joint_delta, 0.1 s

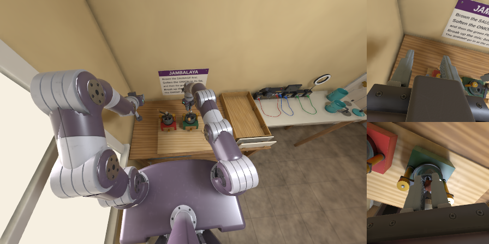R joints -8 90 -16 53 0 54 155, 613 -108 1059, -1 0 -100, 55 -84 0, 17. L joints 3 6 34 115 0 -31 0, 538 211 1303, 82 4 -57, 5 -100 0, 50. Torso joints 981. Base. Camera 12 -6 1842, 52 -5 -85, -10 -100 0

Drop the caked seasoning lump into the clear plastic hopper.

R501507504497500491524498 B500500500
